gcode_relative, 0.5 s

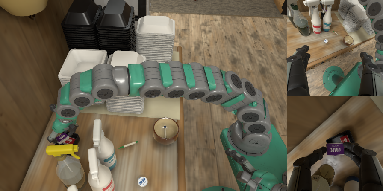R 859 -244 105, 35 -6 -94, -68 -70 -21, 43, tips 0 -31 146, 12 28 146, -12 31 147. L 381 73 338, 43 -58 -69, -64 -73 22, 126, tips 0 75 145, 12 -74 147, -12 -74 147. Camera 591 265 911, -8 -64 -76, -99 12 0

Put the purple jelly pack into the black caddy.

T1 G91 G1 X8.1 Y-10.7 Z-47.2 A-0.3 B3.2 C1.1 S28.3
